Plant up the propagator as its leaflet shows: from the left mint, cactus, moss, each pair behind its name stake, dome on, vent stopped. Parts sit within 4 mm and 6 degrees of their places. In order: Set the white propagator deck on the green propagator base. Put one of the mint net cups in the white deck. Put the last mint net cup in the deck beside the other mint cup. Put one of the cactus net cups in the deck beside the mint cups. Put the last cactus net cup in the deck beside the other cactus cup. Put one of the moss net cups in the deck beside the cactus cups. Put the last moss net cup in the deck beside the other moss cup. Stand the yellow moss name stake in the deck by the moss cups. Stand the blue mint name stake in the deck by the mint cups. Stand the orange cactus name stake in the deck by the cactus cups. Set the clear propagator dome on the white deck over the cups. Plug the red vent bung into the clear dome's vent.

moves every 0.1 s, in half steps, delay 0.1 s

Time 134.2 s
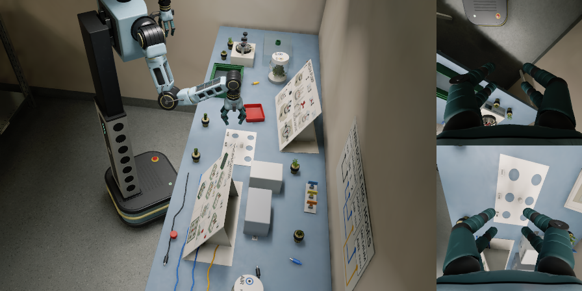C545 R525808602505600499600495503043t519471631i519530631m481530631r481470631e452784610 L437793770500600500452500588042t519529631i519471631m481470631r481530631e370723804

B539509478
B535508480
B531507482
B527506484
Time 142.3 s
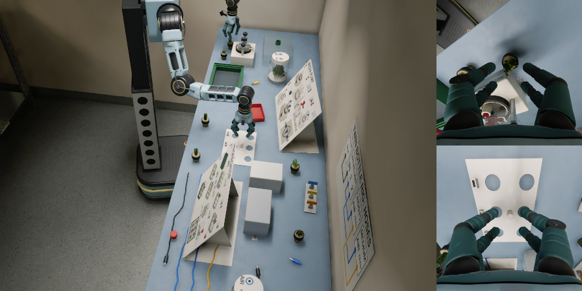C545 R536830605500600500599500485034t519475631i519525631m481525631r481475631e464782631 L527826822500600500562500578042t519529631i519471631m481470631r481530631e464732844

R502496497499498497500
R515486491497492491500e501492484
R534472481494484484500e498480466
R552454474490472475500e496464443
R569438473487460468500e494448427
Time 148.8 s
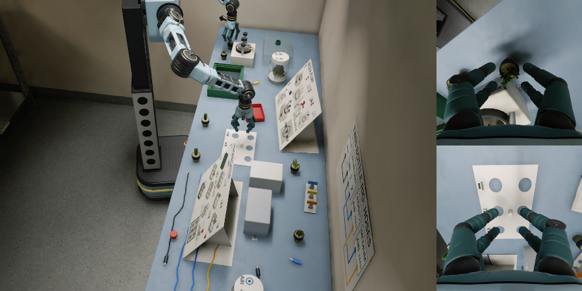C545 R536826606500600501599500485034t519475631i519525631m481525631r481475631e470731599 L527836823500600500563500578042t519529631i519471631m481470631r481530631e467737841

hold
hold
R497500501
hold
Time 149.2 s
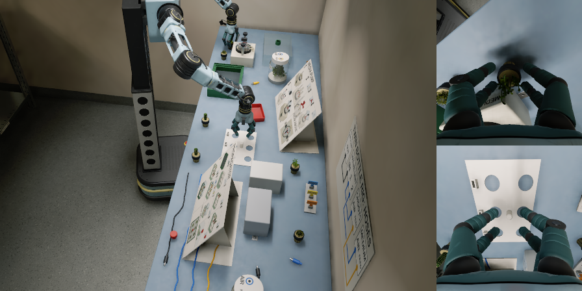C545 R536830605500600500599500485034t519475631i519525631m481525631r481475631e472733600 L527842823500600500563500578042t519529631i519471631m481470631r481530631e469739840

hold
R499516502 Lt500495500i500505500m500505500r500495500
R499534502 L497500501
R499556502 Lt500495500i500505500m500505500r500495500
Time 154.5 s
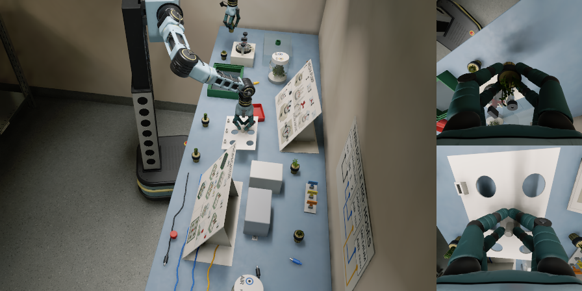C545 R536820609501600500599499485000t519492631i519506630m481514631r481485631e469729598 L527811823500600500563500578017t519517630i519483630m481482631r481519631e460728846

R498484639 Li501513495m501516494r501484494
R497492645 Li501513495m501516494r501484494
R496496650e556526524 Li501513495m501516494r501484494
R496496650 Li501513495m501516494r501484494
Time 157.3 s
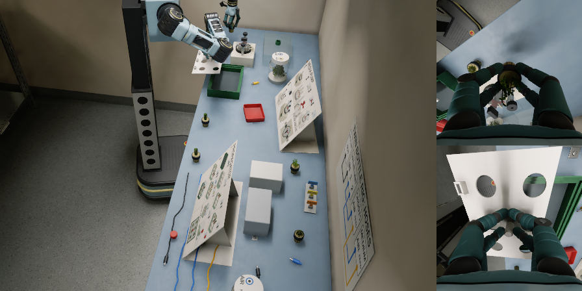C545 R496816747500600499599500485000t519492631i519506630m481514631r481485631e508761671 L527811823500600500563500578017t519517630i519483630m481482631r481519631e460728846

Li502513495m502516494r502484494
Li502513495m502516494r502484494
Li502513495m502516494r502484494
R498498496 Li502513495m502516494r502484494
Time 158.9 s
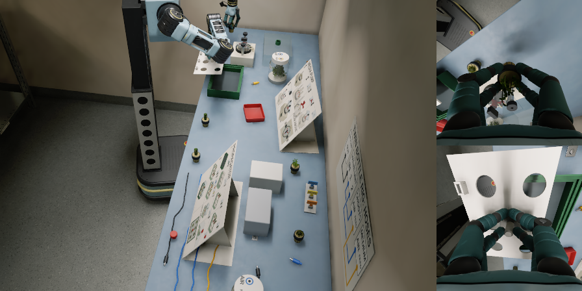C545 R500816745499600500599501485000t519492631i519506630m481514631r481485631e508760668 L527811823500600500563500578017t519517630i519483630m481482631r481519631e460728846

R607508438503502514500 Li502513495m502516494r502483493
R596524443502502511500 Li502513495m502516494r502483493
R577546454502502508500e502496475 Li502513495m502516494r502484494
R551560469501500506500 Li502513495m502516494r502484494
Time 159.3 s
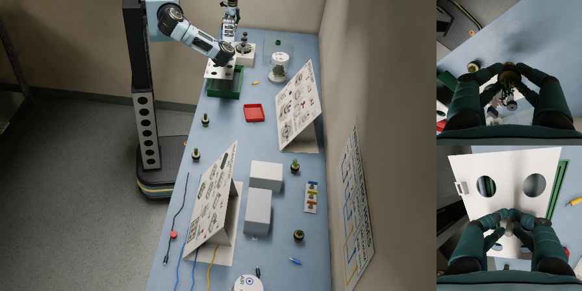C545 R516818736491600501598509484000t519492631i519506630m481514631r481485631e510758659 L527811823500600500563500578017t519517630i519483630m481481631r481519630e460728846

R527562480 Li503513495m502516494r502484494
R512550489 Li503513495m502516494r502483493
Li503513495m503516494r502483493
Li503513495m503516494r502483493
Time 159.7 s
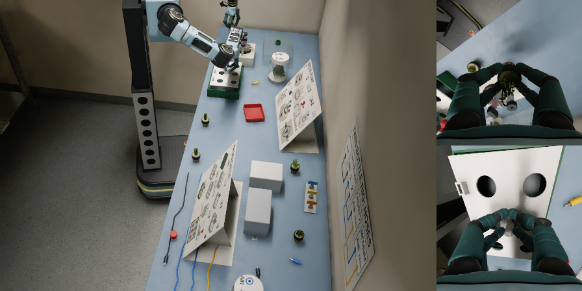C545 R523827732488599502598512484000t519492631i519506630m481514631r481485631e509760658 L527812823500600500563500578017t519517630i519483630m481481631r481519631e459728846

Li503513495m503516494r503484494
Li503513495m503516494r503484494
Li503513495m503516494r503484493
Li503513495m503516494r503483493
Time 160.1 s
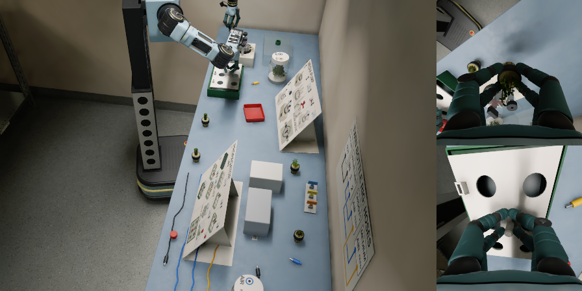C545 R523829732489599502598512484000t519492631i519506630m481514631r481485631e508760658 L527811823500600500563500578017t519517630i519483630m481481631r481519630e459728846

R498502499499502502500 Li503513495m503516494r503483493
R498506499497502505500 Lt499492497i503513495m503516494r503483494
R498514499497502505500 Li503513495m503516494r503484494
R498520499497502505500 Li503513495m503516494r503484494
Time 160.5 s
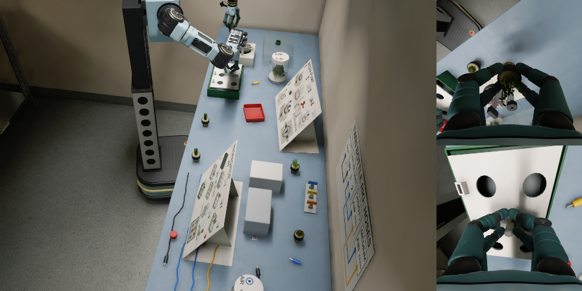C545 R523830732488599501598512483000t519492631i519506630m481514631r481485631e508760659 L527811823500600500563500578017t519517630i519483630m481481631r481519630e459728846

R499524497 Li503513495m503516494r503484494
R498526496 Li503513495m503516494r503483494
R498522496 Li503513495m503516494r503483494
Li503513495m503516494r503483494
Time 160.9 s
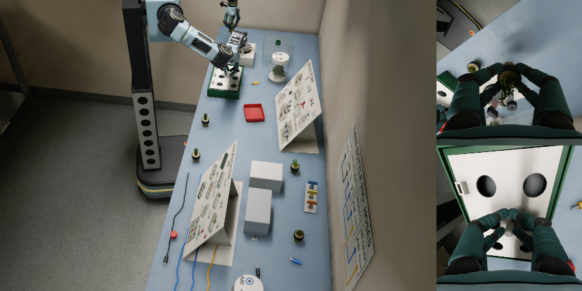C545 R523834732485599500597514482000t519492631i519506630m481514631r481485631e508762661 L527812823500600500563500578017t519517630i519483630m481481631r481519630e459728846

Li503513495m503516494r503483494
Li503513495m503516494r503483494
R498500499 Li503513495m503516494r503483494
Li503513495m503516494r503483494
Li503513495m503516494r503483494
Rt500499499i500499499m500497499r500504498 Li503513495m503516494r503483494
Rt500490501i500510501m500505500r500496500 Li503513495m503516494r503483494
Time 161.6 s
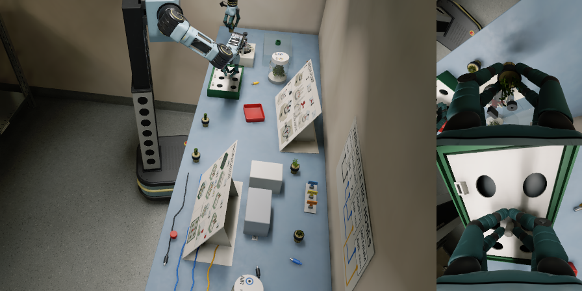C545 R523835732486599500597514482000t519492631i519506630m481513631r481485631e507762661 L527811823500600500563500578017t519517630i519483630m481481631r481519630e459728846

Rt500481501i500521501m500513500r500488500 Li503513495m503516494r503483494
Rt500480501i500523501m500515500r500486500 Li503513495m503516494r503483493
Rm500512500 Li503513495m503516494r503483493
Li503513495m503516494r503483494
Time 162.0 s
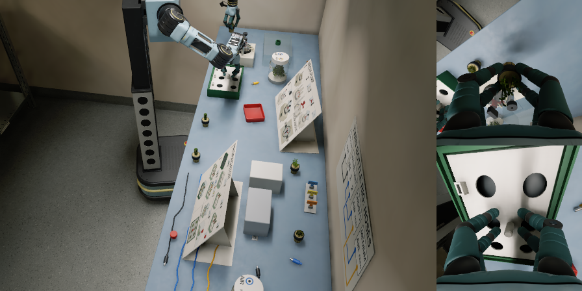C545 R523835732486599500597514482034t519474632i519524631m481525631r481474631e507762661 L527812823500600500563500578017t519517630i519483630m481481631r481519630e459728846

R498486496 Li503513495m503516494r503483494
R498464496 Li503513495m503516494r503483494
R498440496 Li503513496m503516494r503483494
R498422496 Li503513496m503516494r503483494
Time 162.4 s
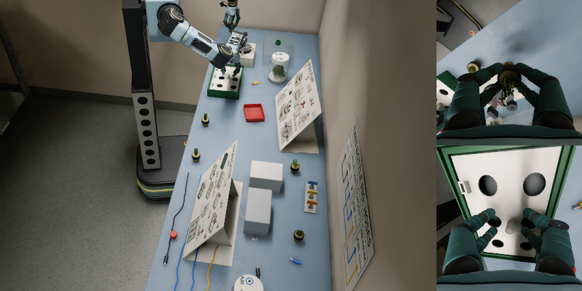C545 R523832732486599500597514482043t519470631i519530631m481529631r481470631e507762661 L527812823500600500563500578017t519517630i519483630m481481631r481519630e459728846

R497426486500496500500 Li503513495m503516494r503483494
R494442472500492500500e511474469 Li503513495m503516494r503483494
R489464443501484498500e504476446 Li503513495m503516494r503483494
R485480412501476498500 Li503513495m503516494r503483494
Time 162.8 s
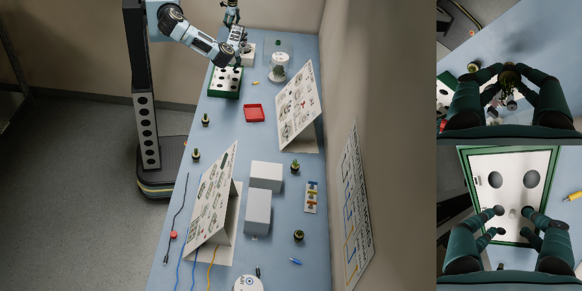C545 R522822730486599500598514485043t519470631i519530631m481529631r481470631e509758657 L527812823500600500563500578017t519517630i519483631m481481631r481519630e459728846

R481488385499470497500 Li503513495m503516494r503483494
R478490367499464497500 Li503513495m503516494r503483494
R477490359500460496500 Li503513495m503516494r503483494
R476490356500460496500 Li503513495m503516494r503483494
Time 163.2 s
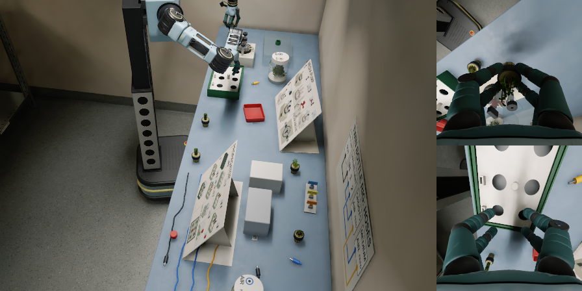C545 R520819712488599499599512501043t519470631i519530631m481529631r481470631e507755642 L527812823500600500563500578017t519517630i519483631m481481631r481519630e459728846

R476490356500460496500 Li503513495m503516494r503483494
R475490353499460497500 Li503513495m503516494r503483494
R475490353499458497500 Li503513495m503516494r503483494
R475492353499458497500 Li503513495m503516494r503483494
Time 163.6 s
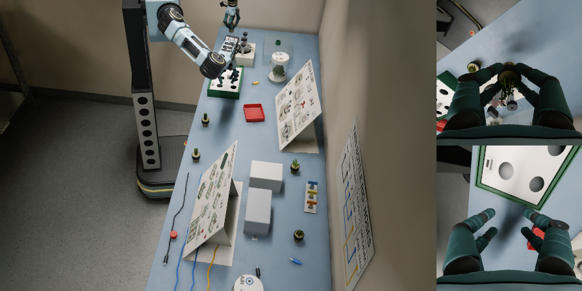C545 R516818689492600497597509524043t519470631i519530631m481529631r481470631e498748622 L527811823500600500563500578017t519517630i519483631m481481631r481519630e459728846

R475492353499458497500 Li503513495m503516494r503483494
R475492353499458497500 Li503513495m503516494r503483494
R474490355502460497500 Li503513495m503516494r503483494
R476490356502460497500 Li503513495m503516494r503483494
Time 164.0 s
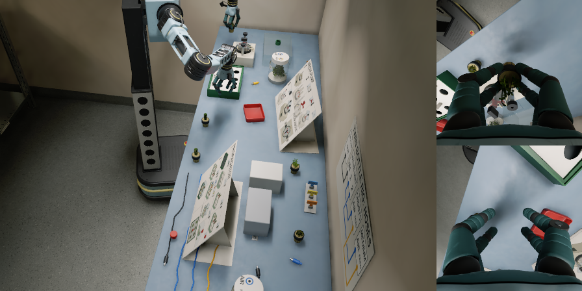C545 R513816665495600497589506546043t519470631i519530631m481529631r481470631e483739606 L527811823500600500563500578017t519517630i519483631m481481631r481519630e460728846

R476490356502460497500 Li503513495m503516494r503483494
R476490356502460497500 Li503513495m503516494r503483494
R476490356502460497500 Li503513495m503516494r503483494
R476490356502458497500e404438491 Li503513495m503516494r503483494
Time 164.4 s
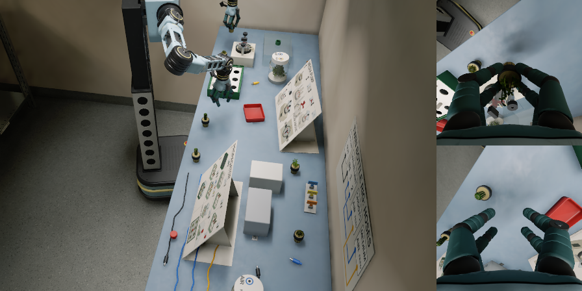C545 R509815642497600498577503564043t519470631i519530631m481529631r481470631e464726597 L527811823500600500563500578017t519517630i519483631m481481631r481519630e460728846

R478490357502460497500e411450498 Li503513495m503516494r503483494
R478488364502462497500 Li503513495m503516494r503483494
R481490381501466498500 Li503513495m503516494r503483494
R484492407501472498500 Li503513495m503516494r503483494
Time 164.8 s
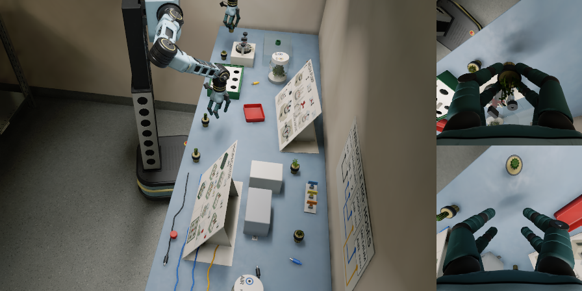C545 R506814620499600500561501579043t519470631i519530631m481529631r481470631e449717596 L527811823500600500563500578017t519517630i519483631m481481631r481519630e460728846

R488494438 Li503513495m503516494r503483494
R494496465500490500500 Li503513495m503516494r503483494
Li503513495m503516494r503483494
Li503513495m503516494r503483494
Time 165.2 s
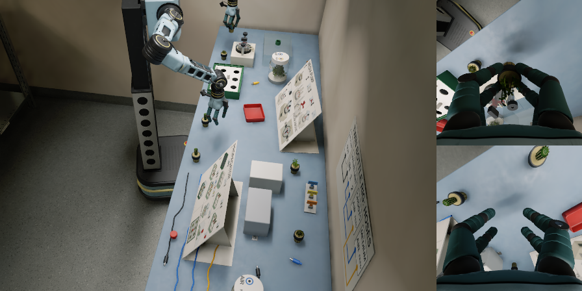C545 R505813610500600500553500585043t519470631i519530631m481529631r481470631e444713597 L527811823500600500563500578017t519517630i519483631m481481631r481519630e460728846

Lt499493498i503513495m503516494r503483494
Li503513495m503516494r503483494
Li503513495m503516494r503483494
R497500501 Li503513495m503516494r503483493
Li503513495m503516494r503483493
R498502503 Li503513495m503516494r503483493
Li503513495m503516494r503483493
Li503513495m503516494r503483493
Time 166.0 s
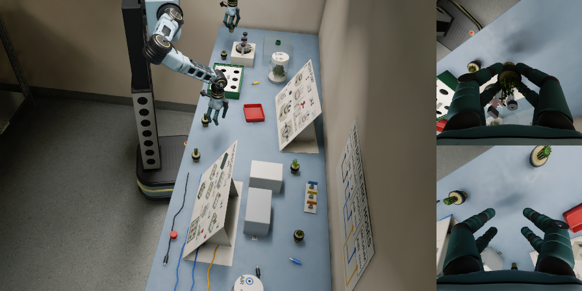C545 R505813610499600500552500585043t519470631i519530631m481529631r481470631e444713597 L527811823500600500563500578017t519517630i519483631m481481631r481519630e460728846

Li503513495m503516494r503483493
R497498501 Li503513495m503516494r503483493
Li503513495m503516494r503483494
Li503513495m503516494r503483494
Li503513495m503516494r503483493 B500499501
Li503513495m503516494r503483493 B504494508
R497500501 Li503513495m503516494r503483493 B510483521
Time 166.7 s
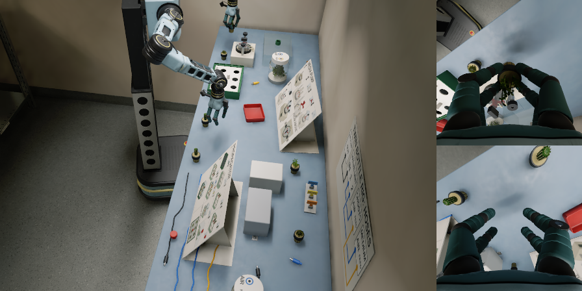C545 R505813610499600500552500585043t519470631i519530631m481529631r481470631e444713597 L527811823500600500563500578017t519517630i519483631m481481631r481519630e460728846

Li503513495m503516494r503483493 B518471536
Li503513495m503516494r503483493 B525462548
Lt500492497i500512495m500512496r500488496 B530455556
R507504495500500500500 B532450561
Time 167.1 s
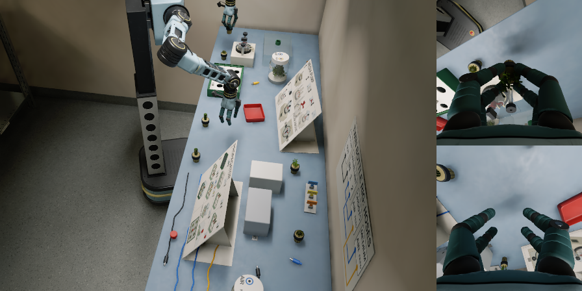C545 R523813609500600500544500590043t519470631i519530631m481529631r481470631e465714589 L524811823500600500554500584012t518515630i519486630m481487629r481514629e456728839

B533450563
B532452561
B528457555
B523465546
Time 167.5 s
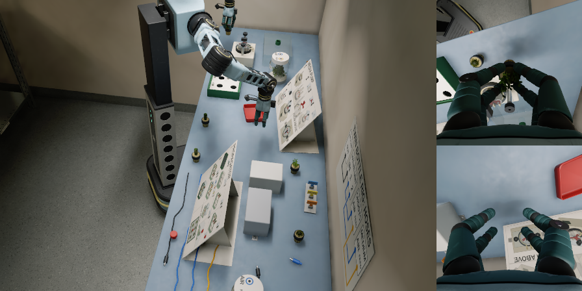C545 R561814609500600500526500597043t519470631i519530631m481529631r481470631e507713579 L522811819500600501538499593011t519514630i519486630m481487630r481514629e451728823

B517474533
B509485518
hold
hold
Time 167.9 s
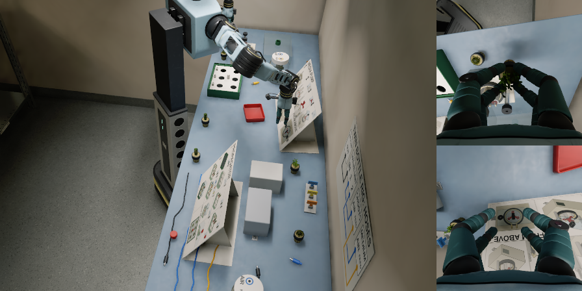C545 R582814613499600500515500599043t519470631i519530631m481529631r481470631e530713577 L521811818500600500528500596011t519514630i519486630m481487630r481514629e448728814

hold
hold
hold
hold
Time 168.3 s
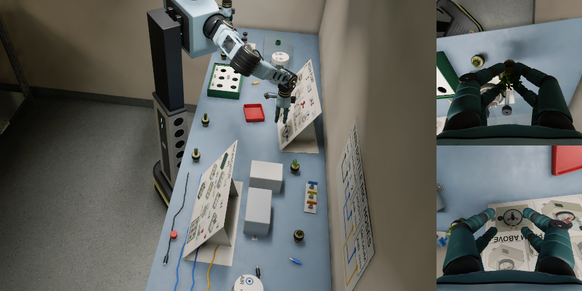C545 R580813613500600500516500599043t519470631i519530631m481529631r481470631e530713578 L519811819500600500528500596011t519514630i519486630m481487630r481514629e449728814

hold
hold
hold
hold
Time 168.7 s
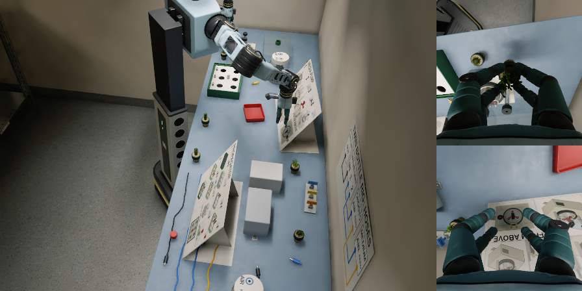C545 R581813613500600500516500599043t519470631i519530631m481529631r481470631e530713578 L520811818500600500528500596011t519514630i519486630m481487630r481514629e449728814

hold
hold
hold
R498478497
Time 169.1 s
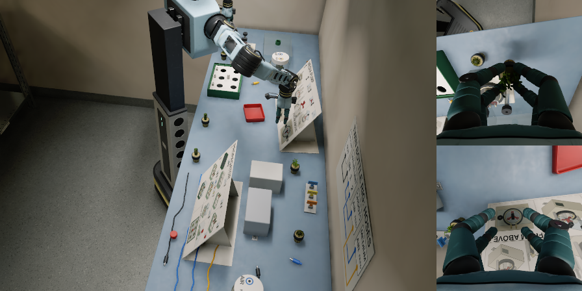C545 R581813613500600500515500599043t519470631i519530631m481529631r481470631e530713578 L520811818500600500528500596011t519514630i519486630m481487630r481514629e449728814

R499458491
R503444476
R510442454
R520456423
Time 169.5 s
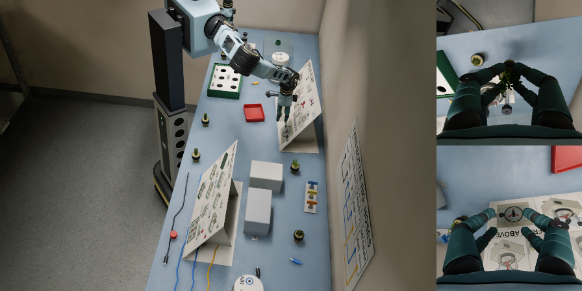C545 R582808612500600500516500599043t519470631i519530631m481529631r481470631e527712577 L520811818500600500528500596011t519514630i519486630m481487630r481514629e449728814

R526474397
R531488379
R534496372e493508497
R534498370
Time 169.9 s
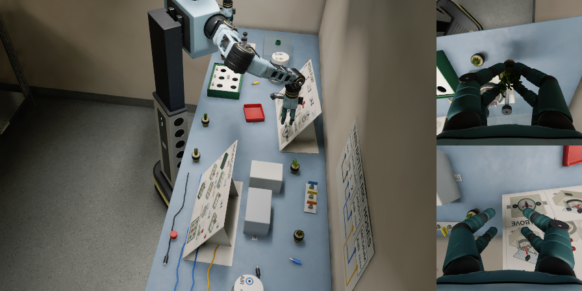C545 R586803595500600500515500599043t519470631i519530631m481529631r481470631e523709576 L520811818500600500528500596011t519514630i519486630m481487630r481514629e449728814

R534500370
R532504371
R531514376499498498500
R527536394
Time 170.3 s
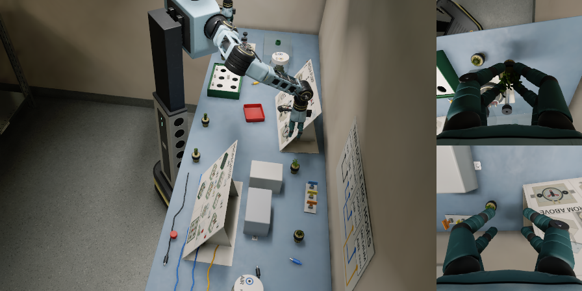C545 R591803577500600501515499599043t519470631i519530631m481529631r481470631e524712576 L520811818500600500528500596011t519514630i519486630m481487630r481514629e449728814

R521560418
R511586446
R507602471
R501594487
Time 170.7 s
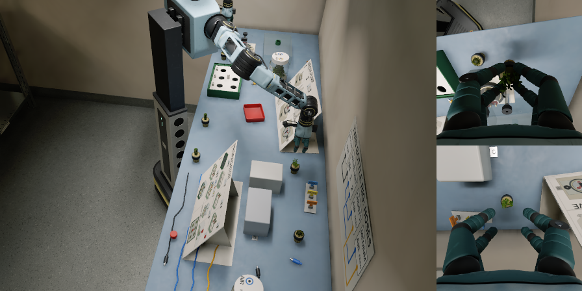C545 R595811562500600501515499599043t519470631i519530631m481529631r481470631e531717577 L520811818500600500528500596011t519514630i519486630m481487630r481514629e449728814

R499574496
R497546499
hold
hold
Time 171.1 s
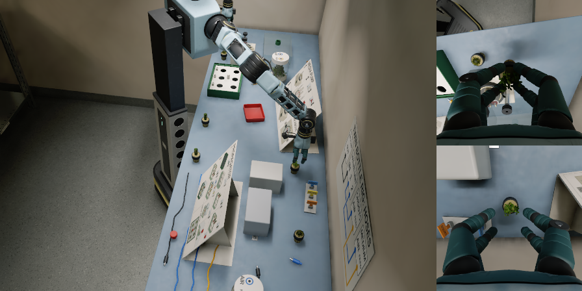C545 R596824560500600501515499599043t519470631i519530631m481529631r481470631e538722580 L520811818500600500528500596011t519514630i519486630m481487630r481514629e449728814

hold
hold
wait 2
R498498501
hold
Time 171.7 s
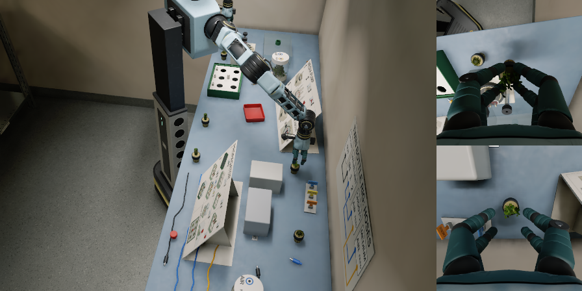C545 R596826561500600500515500599043t519470631i519530631m481529631r481470631e539723580 L520811818500600500528500596011t519514630i519486630m481487630r481514629e449728814

hold
R497498502500490500500
R495498503500480500500
R493500505500470500500
R493504505500464500500
R495518503500468500500
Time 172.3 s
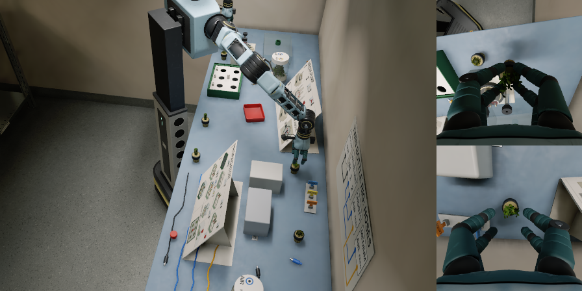C545 R595826561500600500506500600043t519470631i519530631m481529631r481470631e539722580 L520811818500600500528500596011t519514630i519486630m481487630r481514629e449728814

R495536503500474500500
R497558502500484500500
R497572502
R498570501
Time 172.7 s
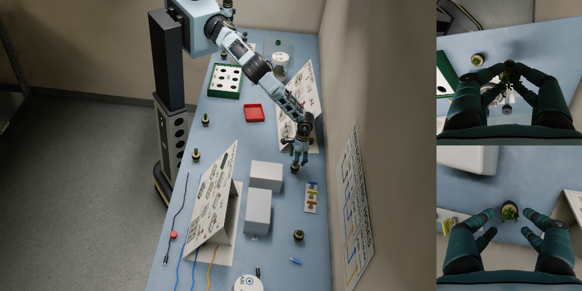C545 R595831562500600500490500600043t519470631i519530631m481529631r481470631e542725581 L520811818500600500528500596011t519514630i519486630m481487630r481514629e449728814

R500556500
R499536498
hold
hold
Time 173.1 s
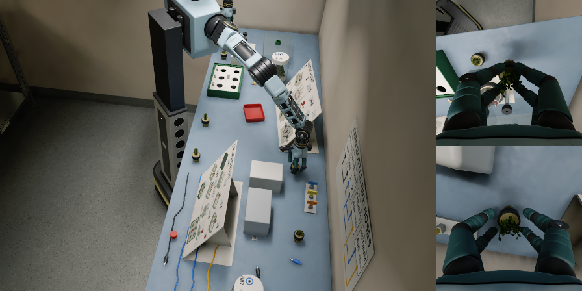C545 R595841562500600500489499599043t519470631i519530631m481529631r481470631e548730586 L520811818500600500528500596011t519514630i519486630m481487630r481514629e449728814

hold
hold
hold
Rt500506500i500495500m500495500r500505500
R496500501
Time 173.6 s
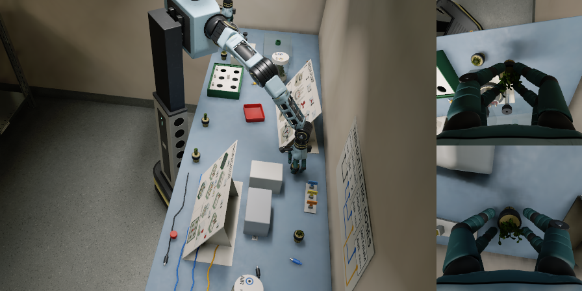C545 R595842561500600500489500599043t519470631i519530631m481529631r481470631e549731586 L520811818500600500528500596011t519514630i519486630m481487630r481514629e449728814

Ri500495500r500505500
R496498501t500506500i500495500m500495500r500505500
Rt500506500i500495500m500495500r500505500
Rt500506500i500495500r500505500
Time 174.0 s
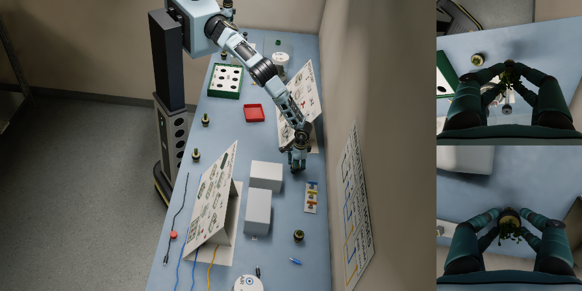C545 R595842562500600500489500599030t519478631i519524631m481523631r481476631e549731586 L520811818500600500528500596011t519514630i519486630m481487630r481514629e449728814

Rt500506500i500495500m500496500r500505500
Rt500504500i500495500m500499500r500505500
Rt500500499i500494500m500501500r500505500
Rt500504499i500495499m500495499r500504499
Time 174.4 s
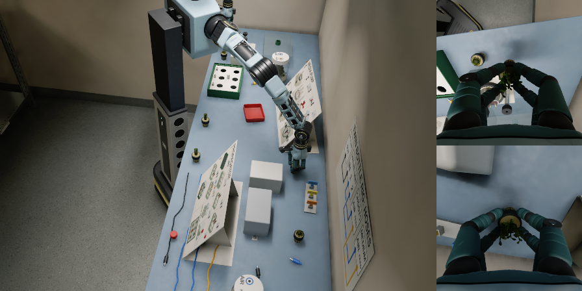C545 R595842562500600500489500599021t519483632i519520632m481521631r481481631e548731586 L520811818500600500528500596011t519514630i519486630m481487630r481514629e449728814

Rt500508497i500490496m500488496r500509496
Rt500512496i500484494m500482494r500515494
Rt500511496i500483493m500483494r500516494
R498494501
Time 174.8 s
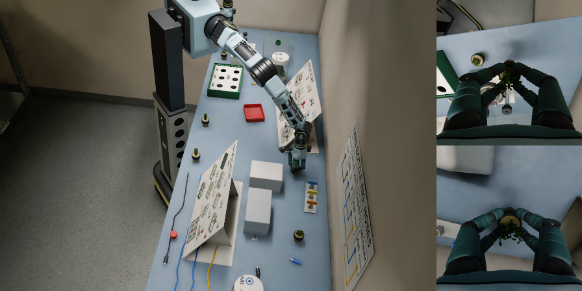C545 R595842562500600500489500599017t519484631i519518631m481519631r481482631e548731586 L520811818500600500528500596011t519514630i519486630m481487630r481514629e449728814

R498478501r500515494
R498456501i500485494
R498422501
R497394499
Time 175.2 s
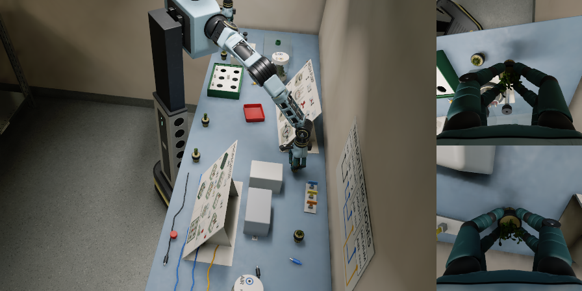C545 R595838562500600500489500599017t519484631i519518631m481519631r481482631e547729585 L520811818500600500528500596011t519514630i519486630m481487630r481514629e449728814

R497370499
R497358502
R495362513
R491376533
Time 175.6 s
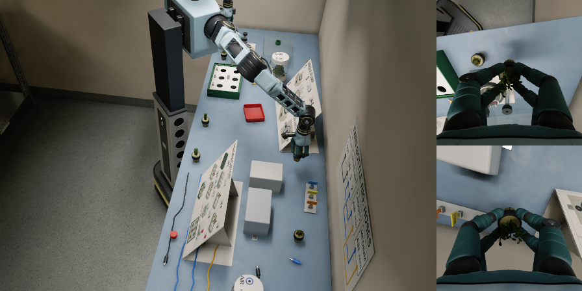C545 R595818562500600500489500599017t519484631i519518631m481519631r481482631e536720579 L520811818500600500528500596011t519514630i519486630m481487630r481514629e449728814

R485408566500502500500e443462488
R479440597500504500500e455474492
R475468622500506500500
R472484639
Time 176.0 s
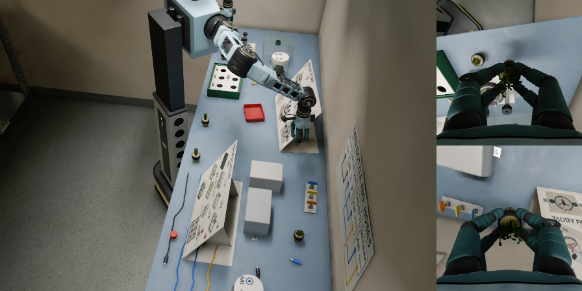C545 R593804573501600499490501600017t519484631i519518631m481519631r481482631e526713576 L520811818500600500528500596011t519514630i519486630m481487630r481514629e449728814

R470494647503506501500
R468498651503506501500
R468500651503506501500
R468500651503506501500
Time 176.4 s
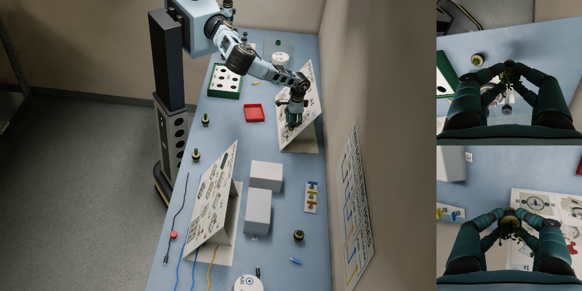C545 R589802595501600499494501600017t519484631i519518631m481519631r481482631e524711576 L520811818500600500528500596011t519514630i519486630m481487630r481514629e449728814

R467502649
R468500651503506501500
R468500651503506501500
R468500648501506502500
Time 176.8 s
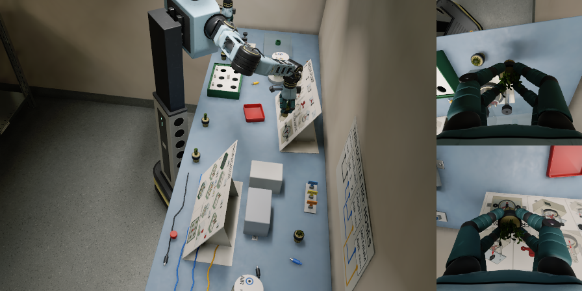C545 R585803619501600499497501600017t519484631i519518631m481519631r481482631e529712578 L520811818500600500528500596011t519514630i519486630m481487630r481514629e449728814

R467500646501506502500
R465500646503506501500
R461500644503506501500
R456500644503506501500
